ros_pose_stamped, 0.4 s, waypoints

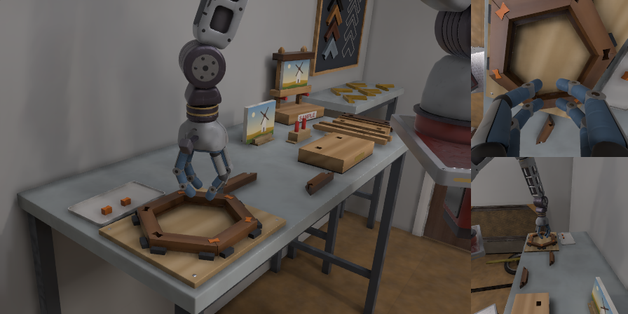R 675 69 895, -2 -8 -100, 99 -16 -1, 21, tips 18 -18 147, 18 18 146, -18 18 147, -18 -18 147. Base. Camera 527 835 1252, 11 -93 -35, -99 -13 5
pose: {position: {x: 0.6751, y: 0.0693, z: 0.8948}, orientation: {x: 0.759, y: 0.649, z: -0.035, w: 0.023}}
gripper: {position: 0.0206}
thumb: {thumb_x: 0.0184, thumb_y: -0.0182, thumb_z: 0.1469}
index: {index_x: 0.0184, index_y: 0.0185, index_z: 0.1465}
middle: {middle_x: -0.0184, middle_y: 0.0180, middle_z: 0.1469}
ring: {ring_x: -0.0184, ring_y: -0.0181, ring_z: 0.1469}
base: {forward: 0.0000, left: 0.0000, turn_left: 0.000}

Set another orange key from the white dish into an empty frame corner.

pose: {position: {x: 0.8363, y: 0.0327, z: 0.8765}, orientation: {x: 0.844, y: 0.534, z: -0.035, w: 0.022}}
thumb: {thumb_x: 0.0184, thumb_y: -0.0181, thumb_z: 0.1469}
index: {index_x: 0.0184, index_y: 0.0190, index_z: 0.1465}
middle: {middle_x: -0.0184, middle_y: 0.0175, middle_z: 0.1470}
ring: {ring_x: -0.0184, ring_y: -0.0176, ring_z: 0.1470}
